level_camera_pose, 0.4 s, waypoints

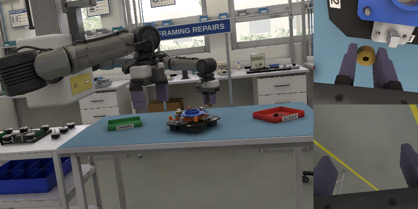R -34 155 935, 0 100 0, 63 0 78, 94. L 224 300 1590, 0 100 0, -70 0 71, 26. Base. Camera 412, -2 18 98, 99 12 0
R492539484500600500563500578094 L556575648500600500430500571026 B500500500

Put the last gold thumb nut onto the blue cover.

L550571640500600499400500494000
